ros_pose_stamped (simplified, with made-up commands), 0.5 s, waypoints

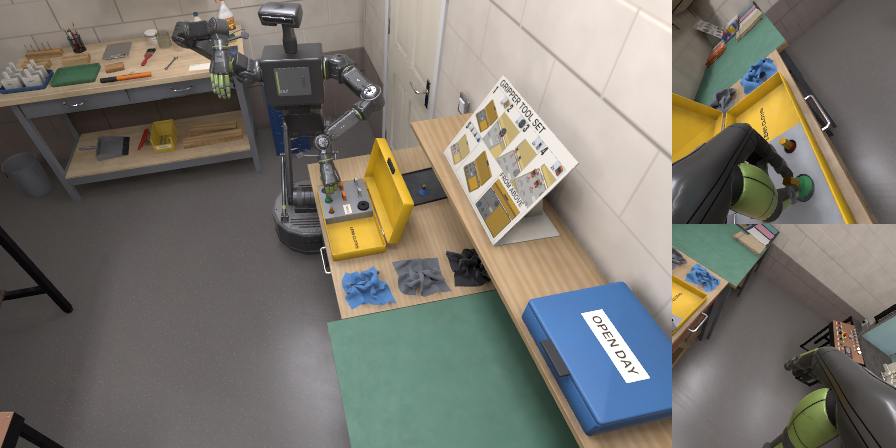R 406 -214 505, 0 0 -100, 100 0 0, 96, tips 15 -12 123, 21 106 124, 4 106 125, -13 107 122, -28 104 102. L 598 154 86, 0 0 -100, -96 -27 0, 1, tips 16 -34 124, 16 -55 125, 7 -45 63, -10 -43 56, -22 -42 51. Base. Camera 2005 266 1397, -68 -4 -73, 0 100 -6
right_pose: {position: {x: 0.4059, y: -0.2138, z: 0.5048}, orientation: {x: -0.707, y: -0.707, z: 0.000, w: 0.001}}
right_gripper: {position: 0.0960}
right_thumb: {thumb_x: 0.0150, thumb_y: -0.0120, thumb_z: 0.1231}
right_index: {index_x: 0.0211, index_y: 0.1056, index_z: 0.1242}
right_middle: {middle_x: 0.0040, middle_y: 0.1063, middle_z: 0.1253}
right_ring: {ring_x: -0.0125, ring_y: 0.1067, ring_z: 0.1216}
right_little: {little_x: -0.0281, little_y: 0.1044, little_z: 0.1022}
left_pose: {position: {x: 0.5977, y: 0.1539, z: 0.0859}, orientation: {x: -0.796, y: 0.605, z: -0.001, w: 0.001}}
left_gripper: {position: 0.0005}
left_thumb: {thumb_x: 0.0158, thumb_y: -0.0344, thumb_z: 0.1237}
left_index: {index_x: 0.0163, index_y: -0.0545, index_z: 0.1250}
left_middle: {middle_x: 0.0068, middle_y: -0.0453, middle_z: 0.0630}
left_ring: {ring_x: -0.0100, ring_y: -0.0427, ring_z: 0.0560}
left_little: {little_x: -0.0219, little_y: -0.0418, little_z: 0.0508}
base: {forward: 0.0000, left: 0.0000, turn_left: 0.000}

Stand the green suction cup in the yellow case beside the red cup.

right_pose: {position: {x: 0.4062, y: -0.2138, z: 0.5047}, orientation: {x: -0.707, y: -0.707, z: 0.001, w: 0.002}}
left_pose: {position: {x: 0.5988, y: 0.1569, z: 0.0802}, orientation: {x: -0.797, y: 0.605, z: -0.001, w: 0.001}}
left_gripper: {position: 0.0000}
left_thumb: {thumb_x: 0.0180, thumb_y: -0.0473, thumb_z: 0.1197}
left_index: {index_x: 0.0189, index_y: -0.0415, index_z: 0.1197}
left_middle: {middle_x: 0.0067, middle_y: -0.0445, middle_z: 0.0626}
left_ring: {ring_x: -0.0101, ring_y: -0.0430, ring_z: 0.0559}
left_little: {little_x: -0.0216, little_y: -0.0418, little_z: 0.0507}
